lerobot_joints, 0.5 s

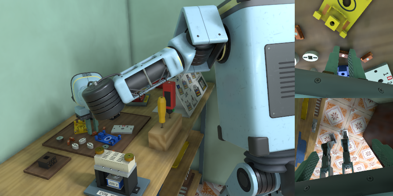R joints 101 37 -56 131 -76 116 -85, 330 -157 301, 0 0 -100, 0 -100 0, 110. L joints -27 62 39 101 69 -82 23, 257 620 25, 0 0 -100, 49 -87 0, 19. Torso joints 458. Base. Camera -723 545 572, 91 -15 -39, -18 -98 -4
{"right_j1.pos": 101.1, "right_j2.pos": 36.9, "right_j3.pos": -56.4, "right_j4.pos": 131.3, "right_j5.pos": -76.5, "right_j6.pos": 115.7, "right_j7.pos": -84.8, "right_grip.pos": 100, "left_j1.pos": -27.4, "left_j2.pos": 62.3, "left_j3.pos": 38.8, "left_j4.pos": 101.0, "left_j5.pos": 69.3, "left_j6.pos": -82.2, "left_j7.pos": 22.6, "left_grip.pos": 17, "t1.pos": 458.4, "forward.pos": 0.0, "left.pos": 0.0, "turn_left.pos": 0.0}

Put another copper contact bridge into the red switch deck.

{"right_j1.pos": 101.1, "right_j2.pos": 37.0, "right_j3.pos": -56.4, "right_j4.pos": 131.2, "right_j5.pos": -76.5, "right_j6.pos": 115.7, "right_j7.pos": -84.9, "right_grip.pos": 100, "left_j1.pos": -27.5, "left_j2.pos": 64.3, "left_j3.pos": 44.2, "left_j4.pos": 105.2, "left_j5.pos": 71.7, "left_j6.pos": -88.6, "left_j7.pos": 23.5, "left_grip.pos": 15, "t1.pos": 458.5, "forward.pos": 0.0, "left.pos": 0.0, "turn_left.pos": 0.0}
